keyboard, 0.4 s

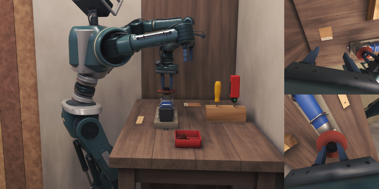R 130 300 1812, 0 100 0, -92 0 39, 33. L 263 170 2002, 1 100 -1, -45 0 -90, 78. Base. Camera 448, 0 18 98, 100 0 0

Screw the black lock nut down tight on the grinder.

R> a1 e48 x12
